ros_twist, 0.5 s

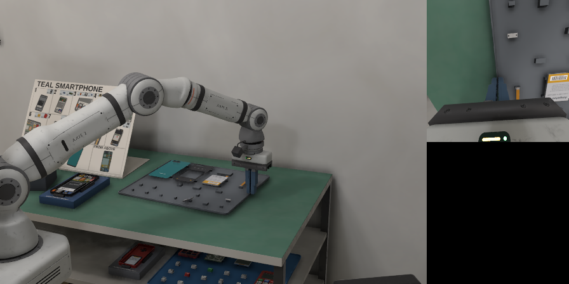R 666 -392 820, 0 0 -100, 5 100 0, 3. Base. Camera -952 -996 1539, 87 39 -31, 41 -91 -1

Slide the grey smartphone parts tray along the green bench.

twist: {linear: {x: 0.002, y: 0.031, z: 0.002}, angular: {x: 0.00, y: 0.00, z: 0.00}}
gripper: {position: 0.000}
cmd_vel: {linear: {x: 0.000, y: 0.000}, angular: {z: 0.000}}
